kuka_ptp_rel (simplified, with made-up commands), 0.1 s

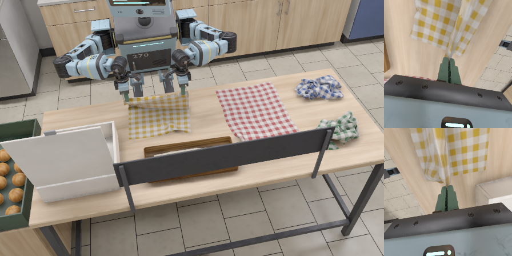R joints 127 39 -84 110 97 -97 -18, 478 -160 152, 3 1 -100, 100 -2 3, 2. L joints 130 33 -88 102 99 -96 -22, 501 135 160, 2 0 -100, -100 2 -2, 2. Torso joints 365. Base. Camera 1962 -65 1386, -69 11 -71, 19 98 -3

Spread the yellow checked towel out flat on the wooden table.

R: PTP_REL {A1 -0.75, A2 -0.17, A3 -0.44, A4 -1.09, A5 -0.89, A6 0.57, A7 -1.04}
R: GRIP(0.0)
L: PTP_REL {A1 -0.14, A2 -0.38, A3 -1.39, A4 -1.25, A5 -0.56, A6 1.41, A7 -1.77}
L: GRIP(0.0)
SET_torso({t1 1.0})
